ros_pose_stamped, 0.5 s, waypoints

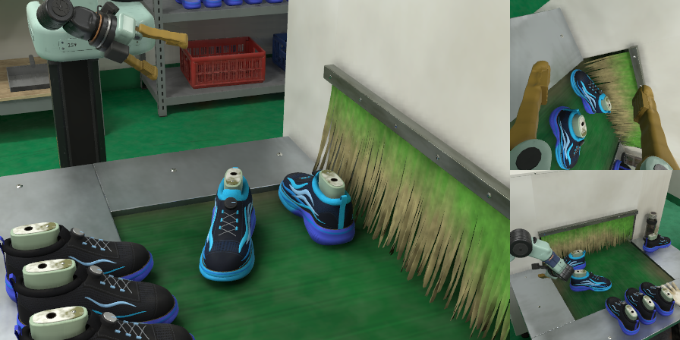R 356 131 277, -5 89 -46, 59 40 70, 100. Camera 1631 -174 710, -83 32 -46, 35 94 2
pose: {position: {x: 0.3564, y: 0.1307, z: 0.2774}, orientation: {x: -0.254, y: -0.816, z: -0.486, w: 0.180}}
gripper: {position: 0.1000}

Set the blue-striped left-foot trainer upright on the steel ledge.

pose: {position: {x: 0.3714, y: 0.1381, z: 0.2829}, orientation: {x: -0.023, y: -0.915, z: -0.398, w: 0.061}}
